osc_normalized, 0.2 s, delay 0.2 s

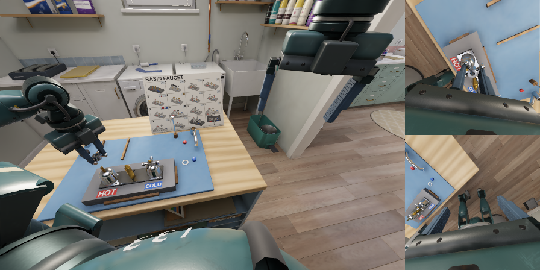R 387 -66 358, 0 0 -100, 0 -100 0, 110. L 264 440 161, 1 1 -100, 99 -12 0, 28. Base. Camera 109 28 493, 71 25 -66, 33 -94 0

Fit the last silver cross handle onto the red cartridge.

[0.000, 0.000, 0.000, 0.000, 0.000, 0.000, -1.00, -0.010, -0.008, -0.037, 0.006, 0.006, -0.021, 0.63, 0.000, 0.000, 0.000]
